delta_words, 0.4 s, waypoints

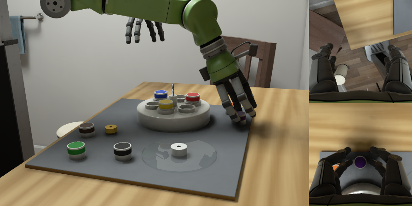R 205 267 763, 44 89 -14, -30 0 -95, 44, tips 18 -30 146, 18 30 147, -18 30 147, -18 -30 147. L -35 144 1200, 6 99 -15, -57 -9 -81, 126, tips 18 74 147, 18 -74 147, -18 -74 147, -18 74 147. Base. Camera 311, -1 30 95, 100 3 0

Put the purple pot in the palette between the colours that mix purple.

R down 1 near 1 cw 1 close 7t500505500i500495500m500495500r500505500 L right 0 tipaway 0 B500500500
